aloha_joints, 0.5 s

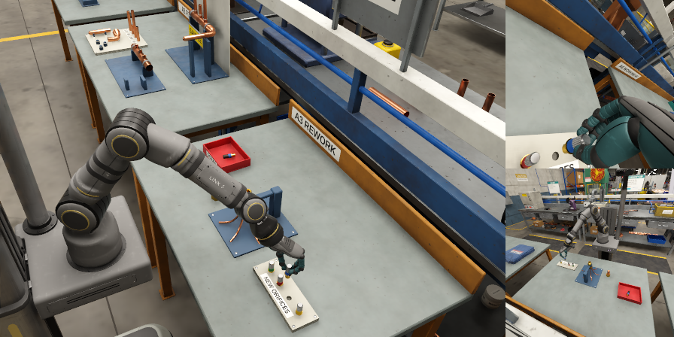R joints 32 27 1 106 -39 14 49, 485 -272 122, 0 0 -100, 71 -71 0, 7, tips 12 27 104, 21 48 105, 5 45 105. Torso joints 555. Base. Camera 54 -862 1024, 37 69 -63, 89 -45 3
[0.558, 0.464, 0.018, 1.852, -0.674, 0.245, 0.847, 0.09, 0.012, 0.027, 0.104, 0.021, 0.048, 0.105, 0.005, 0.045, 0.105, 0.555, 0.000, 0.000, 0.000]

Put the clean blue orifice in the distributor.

[0.333, 0.156, 0.107, 1.934, -0.664, 0.595, 1.047, 0.00, 0.014, 0.041, 0.100, 0.019, 0.039, 0.101, 0.005, 0.039, 0.102, 0.555, 0.000, 0.000, 0.000]
